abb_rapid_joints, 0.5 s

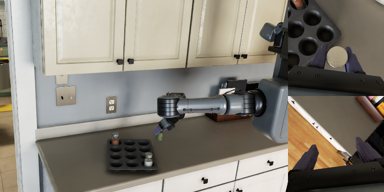R joints 67 119 -18 140 -72 49 -105, 274 -359 434, 42 33 -85, 86 -45 25, 94. L joints 71 84 -85 123 -60 -43 -32, 461 466 124, 54 30 -79, 49 -87 0, 43. Torso joints 585. Base. Camera -1091 1113 887, 90 -31 -31, -31 -95 6
T_ROB_R: MoveAbsJ [67.1,119.4,-17.9,140.0,-72.4,48.8,-105.3], vmax, fine, tool0;
T_ROB_R: g_MoveTo 94.0;
T_ROB_L: MoveAbsJ [70.6,84.2,-84.6,122.9,-60.0,-43.4,-31.7], vmax, fine, tool0;
T_ROB_L: g_MoveTo 43.4;
Set_torso [584.8];
Set_base [0.0,0.0,0.0];

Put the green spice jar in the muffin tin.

T_ROB_R: MoveAbsJ [66.3,119.4,-16.6,139.5,-72.7,49.2,-105.2], vmax, fine, tool0;
T_ROB_L: MoveAbsJ [69.3,99.1,-86.6,120.2,-51.3,-37.8,-37.6], vmax, fine, tool0;
T_ROB_L: g_MoveTo 34.4;
Set_torso [580.9];
